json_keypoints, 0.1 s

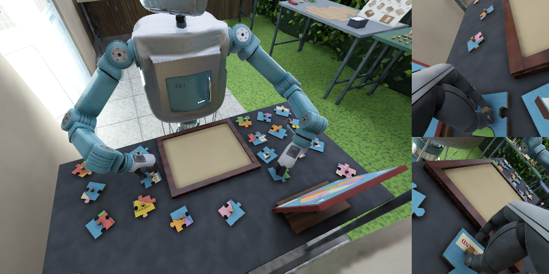R 418 -244 39, 0 0 -100, -23 97 0, 15, tips 15 26 124, 15 68 125, 6 44 74. L 560 250 25, 0 0 -100, -55 84 -1, 2, tips 15 -33 125, 16 -57 126, 6 -44 75. Base. Camera 848 -146 677, -64 20 -75, 30 95 -1
{"right": {"points": [417.7, -244.8, 159.3, 421.9, -261.3, 39.3, 413.9, -227.3, 39.4], "thumb": [15.1, 25.8, 124.2], "index": [15.5, 68.0, 125.5], "middle": [6.2, 43.5, 74.0]}, "left": {"points": [559.5, 250.1, 145.4, 553.9, 258.9, 25.4, 566.2, 240.1, 25.5], "thumb": [15.2, -33.1, 124.5], "index": [15.8, -57.4, 126.5], "middle": [6.1, -43.6, 74.6]}, "base": [0.0, 0.0, 0.000]}

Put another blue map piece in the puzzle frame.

{"right": {"points": [417.9, -244.7, 159.3, 422.1, -261.3, 39.2, 414.0, -227.1, 39.3], "thumb": [15.0, 25.6, 124.2], "index": [15.4, 68.8, 125.5], "middle": [6.2, 43.8, 74.8]}, "left": {"points": [559.5, 250.0, 146.4, 554.6, 257.9, 26.4, 565.5, 241.1, 26.5], "thumb": [15.3, -36.3, 123.4], "index": [16.0, -52.6, 124.3], "middle": [6.1, -43.7, 71.6]}, "base": [0.0, 0.2, 0.000]}
